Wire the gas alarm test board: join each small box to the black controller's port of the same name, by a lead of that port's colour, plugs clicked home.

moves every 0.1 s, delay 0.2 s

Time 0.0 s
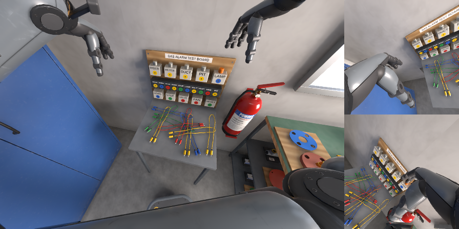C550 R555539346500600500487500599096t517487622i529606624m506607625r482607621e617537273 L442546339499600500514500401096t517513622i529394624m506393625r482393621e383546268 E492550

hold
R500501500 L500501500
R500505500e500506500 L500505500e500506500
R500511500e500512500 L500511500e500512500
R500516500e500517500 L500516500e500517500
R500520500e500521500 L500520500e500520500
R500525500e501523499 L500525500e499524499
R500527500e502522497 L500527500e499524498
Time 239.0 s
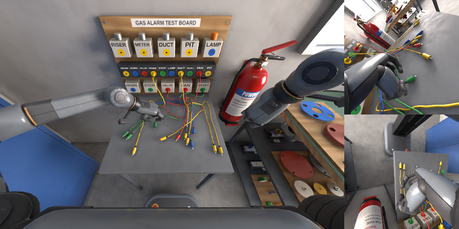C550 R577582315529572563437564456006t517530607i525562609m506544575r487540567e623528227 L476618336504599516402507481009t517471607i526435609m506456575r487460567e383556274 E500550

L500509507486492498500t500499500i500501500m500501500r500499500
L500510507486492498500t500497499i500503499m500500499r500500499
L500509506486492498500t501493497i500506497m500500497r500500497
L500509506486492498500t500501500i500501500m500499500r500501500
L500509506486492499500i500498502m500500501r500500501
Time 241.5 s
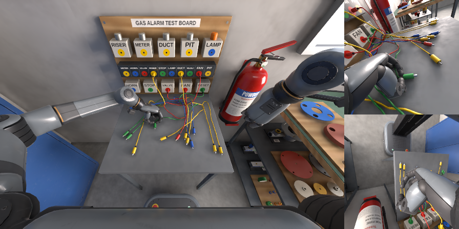C550 R577582315529572563437564456006t517530607i525562609m506544575r487540567e623528228 L477630340510596475409499458000t518465607i524447609m506456574r487460566e391566282 E500550

L499499500m500500497r500500497
L499493499i499513491m500500497r500500497
L500483499t503489495i499512492m500500497
L500476499t503494498i500508496m500500497r500500497
L500475498t503496499i500507497m500500497
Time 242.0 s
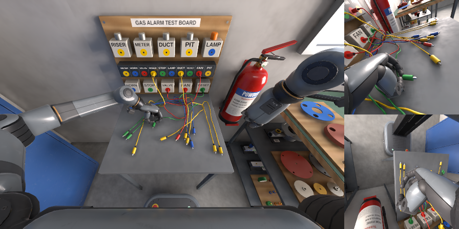C550 R577582315529572563437564456006t517530607i525562609m506544575r487540567e623528227 L477627339510596475409498458000t516462606i524448608m506456569r487460562e391564282 E500550

L500477498t503495498m500500497r500500497
L500486499m500500497r500499497
hold
hold
Li499508495m500499499r500498499
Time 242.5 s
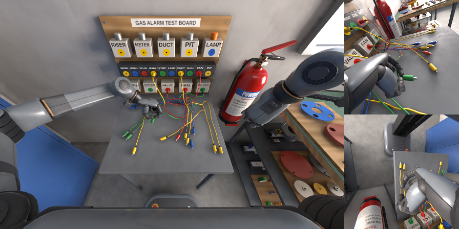C550 R577582315529572563437564456006t517530607i525562609m506544575r487540567e623528227 L477618339510596475409498458000t516463607i524448609m506456565r487459557e389559281 E500550

L501499500501500500500
L508491500505506501500
L516481499510514502500
L522479499515521503500
L525480499519526504500
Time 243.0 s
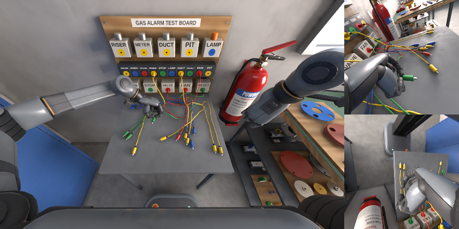C550 R577582315529572563437564456006t517530607i525562609m506544575r487540567e623528227 L480614339506598482406500467000t516463607i524448609m506455564r486457556e391558283 E500550

L526482499521529504500
L526483500521530504500
L525485500521530505500t503493497
L524486500521531505500
L523487500521532505500
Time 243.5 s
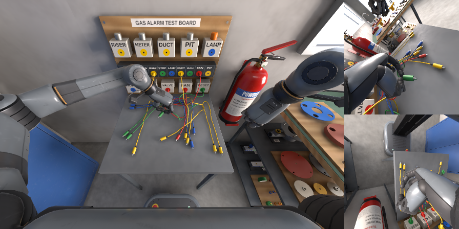C550 R577582315529572563437564456006t517530607i525562609m506544575r487540567e623528227 L494604340498598521402494520000t516463607i524448609m506455564r486457556e399555291 E500550

L522488501520532505500t503492497i500509495
L522488501520532506500t503490496i499510494
L521489502520532506500t503489495i499511493
L521489503519532506500t503490495i499510493
L521489505519532506500t503489494i499512492
